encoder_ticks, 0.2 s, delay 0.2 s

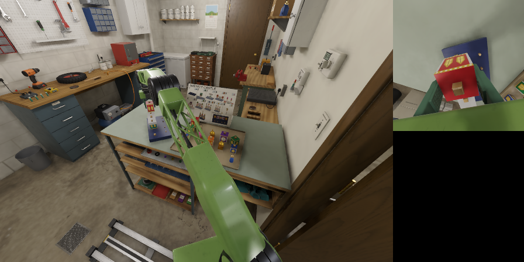R joints -15 59 44 0 77 11, 1097 281 147, 0 0 -100, 7 -100 0, 55. Torso joints 637. Base. Head -14 38. Camera 24 173 691, 76 -20 -61, -25 -97 0
1875,2724,2546,2047,2925,2176,55,637,0,0,2048,1885,2479

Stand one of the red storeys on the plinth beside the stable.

1873,2745,2587,2049,2861,2178,46,637,0,0,2048,1884,2478
